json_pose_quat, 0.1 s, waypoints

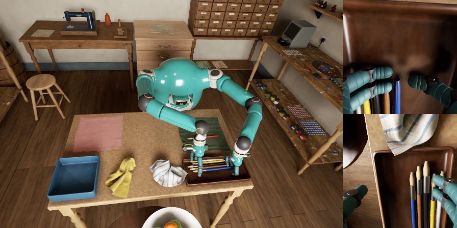R 643 6 86, 27 0 -96, -96 1 -27, 101, tips 0 -59 145, 12 58 147, -12 59 146. L 632 219 6, 0 -1 -100, 100 0 0, 21, tips 0 20 130, 12 -18 131, -12 -18 131. Base. Camera 1189 -264 1000, -71 14 -69, 13 99 7
{"right": {"position": [0.643, 0.006, 0.086], "rotation": [0.097, -0.697, 0.704, -0.096], "gripper": 0.101, "thumb": [0.000, -0.059, 0.145], "index": [0.012, 0.058, 0.147], "middle": [-0.012, 0.059, 0.146]}, "left": {"position": [0.632, 0.219, 0.006], "rotation": [0.006, 0.706, 0.708, -0.004], "gripper": 0.021, "thumb": [0.000, 0.020, 0.130], "index": [0.012, -0.018, 0.131], "middle": [-0.012, -0.018, 0.131]}, "base": [0.000, 0.000, 0.000]}

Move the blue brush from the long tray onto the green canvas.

{"right": {"rotation": [0.098, -0.697, 0.703, -0.097], "middle": [-0.012, 0.058, 0.146]}, "left": {"position": [0.633, 0.215, 0.006], "rotation": [0.007, 0.703, 0.711, -0.004], "gripper": 0.020, "thumb": [0.000, 0.019, 0.130], "index": [0.012, -0.018, 0.130]}}
